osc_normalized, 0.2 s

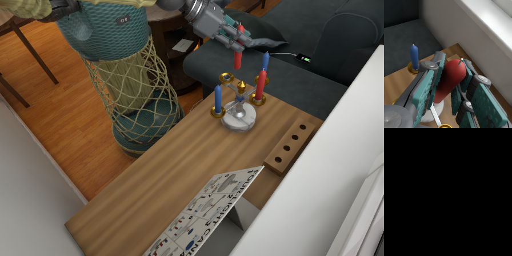R 740 125 376, 47 61 -63, 79 -61 -1, 20. Base. Camera 1131 -319 752, -51 32 -80, 62 78 -9

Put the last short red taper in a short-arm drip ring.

[-0.188, 0.076, -0.214, -0.006, 0.001, -0.026, 0.79, 0.000, 0.000, 0.000]
